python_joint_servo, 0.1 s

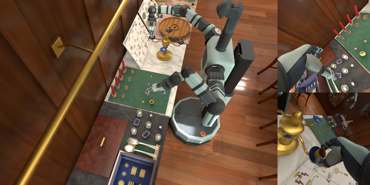R joints 114 35 13 45 -55 -83 -66, 552 -326 221, 1 0 -100, -10 100 0, 42, tips 12 12 105, 20 67 106, 5 66 105, -9 34 55. L joints 170 70 47 115 84 -11 -50, 424 369 355, 0 0 -100, -100 -1 0, 81, tips 13 10 103, 18 -89 104, 3 -89 105, -11 -90 102. Torso joints 717. Base. Camera 388 1034 1344, 12 -55 -83, -98 -19 -2
right.servo_j([1.989, 0.619, 0.235, 0.781, -0.953, -1.452, -1.148])
right.gripper.move(0.042)
right.move_thumb(0.012, 0.012, 0.105)
right.move_index(0.020, 0.067, 0.106)
right.move_middle(0.005, 0.066, 0.105)
right.move_ring(-0.009, 0.034, 0.055)
left.servo_j([2.973, 1.228, 0.827, 2.000, 1.457, -0.197, -0.875])
left.gripper.move(0.081)
left.move_thumb(0.013, 0.010, 0.103)
left.move_index(0.018, -0.089, 0.104)
left.move_middle(0.003, -0.089, 0.105)
left.move_ring(-0.011, -0.090, 0.102)
torso.move(0.717)
base.move(0.000, 0.000, 0.000)

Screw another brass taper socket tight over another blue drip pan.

right.servo_j([1.993, 0.617, 0.229, 0.786, -0.952, -1.446, -1.138])
right.gripper.move(0.032)
right.move_thumb(0.012, 0.017, 0.105)
right.move_index(0.020, 0.062, 0.106)
right.move_middle(0.005, 0.061, 0.105)
right.move_ring(-0.009, 0.034, 0.054)
